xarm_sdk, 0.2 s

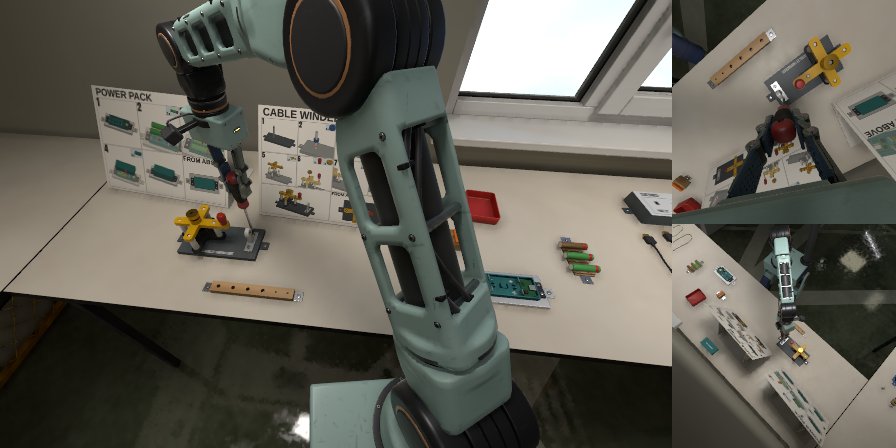R 493 322 996, 0 1 -100, 50 87 1, 30. Base. Camera -3 130 1427, 65 -4 -76, -6 -100 0
arm.set_servo_cartesian([492.5, 321.6, 995.7, 179.7, -0.4, 150.1])
arm.set_gripper_position(187)
base.move(0.0, 0.0, 0.0)

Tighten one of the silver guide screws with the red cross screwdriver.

arm.set_servo_cartesian([492.5, 321.1, 996.1, 179.8, -0.3, 179.4])
arm.set_gripper_position(9)
